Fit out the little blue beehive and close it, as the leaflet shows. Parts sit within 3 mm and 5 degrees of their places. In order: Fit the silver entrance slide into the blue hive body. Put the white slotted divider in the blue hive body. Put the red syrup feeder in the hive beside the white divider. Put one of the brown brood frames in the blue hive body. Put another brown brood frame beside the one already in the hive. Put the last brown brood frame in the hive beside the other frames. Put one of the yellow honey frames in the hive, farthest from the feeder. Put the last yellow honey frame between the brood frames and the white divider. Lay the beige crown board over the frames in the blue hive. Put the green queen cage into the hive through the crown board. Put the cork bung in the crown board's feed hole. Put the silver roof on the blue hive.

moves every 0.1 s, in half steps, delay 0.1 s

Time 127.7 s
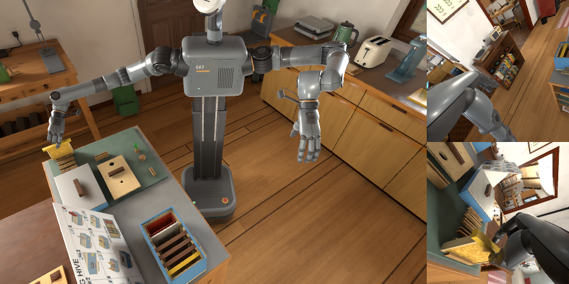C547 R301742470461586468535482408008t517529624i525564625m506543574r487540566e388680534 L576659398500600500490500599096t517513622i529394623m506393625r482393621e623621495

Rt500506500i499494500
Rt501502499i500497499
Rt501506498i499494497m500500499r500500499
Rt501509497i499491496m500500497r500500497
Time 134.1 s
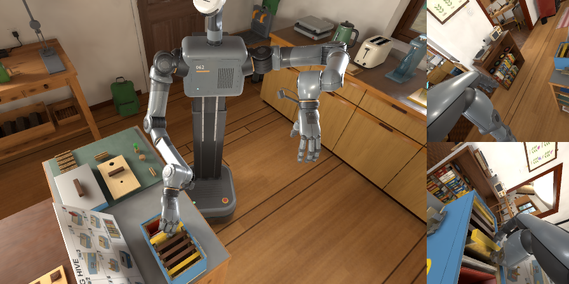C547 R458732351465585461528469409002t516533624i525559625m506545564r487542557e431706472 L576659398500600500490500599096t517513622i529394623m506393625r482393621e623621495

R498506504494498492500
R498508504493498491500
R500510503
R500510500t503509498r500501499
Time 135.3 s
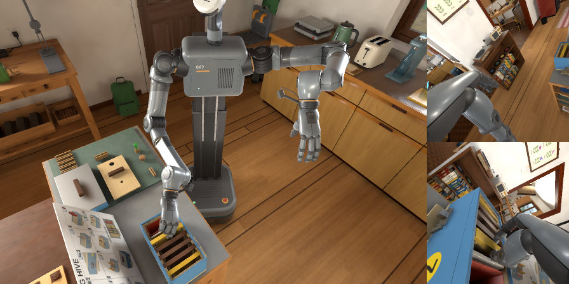C547 R458737351464586464530474408002t517534624i525560625m506545564r486543556e431706472 L576659398500600500490500599096t517513622i529394623m506393625r482393621e623621495

hold
hold
R498498501t502506498i500493498
Rt501502499i500498499
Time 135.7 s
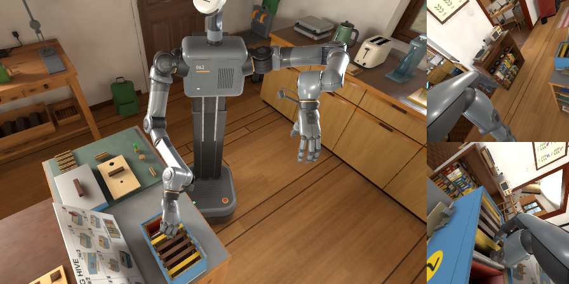C547 R458737352464587465530475408002t517534624i525560625m506545564r486543556e431706472 L576659398500600500490500599096t517513622i529394623m506393625r482393621e623621495

R500498500t500499500i500501500
R500496500t500498500i500501500
Rt500498500i500501500
R498494501t500497500i500502500
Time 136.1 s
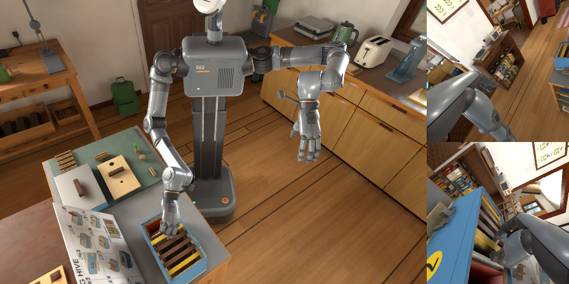C547 R458737351464587465530475408004t517533624i525562625m506545564r486543556e431706471 L576659397500600500490500599096t517513622i529394623m506393625r482393621e623621495

R498486501t500492500i501505500m500500502r500499502
R495474507t500487500i501508500m500499505r500499505
R482462522503500498500t500491500i501506500m500500506r500499505
R464460541507498492500t500497500m500500506r500499505
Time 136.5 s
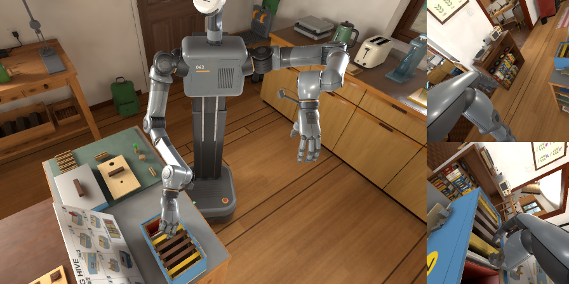C547 R457732353464587465530475408016t517523623i525569625m506544567r487542559e429706473 L576659397500600500490500599096t517513622i529394623m506393625r482393621e623621495

R446466560509498488500m500500506r500499505
R433474573510498487500r500499505
R428480580512496486500
R428484580513496487500m500500501
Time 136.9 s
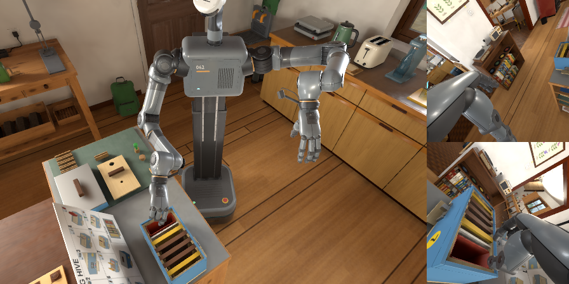C547 R444726366473592471529479407018t517522623i526570625m506544574r487541566e417707485 L576659398500600500490500599096t517513622i529394623m506393625r482393621e623621495

R428494577513498487500
R431506574513498485500
R431520574513498485500
R431530574513498487500
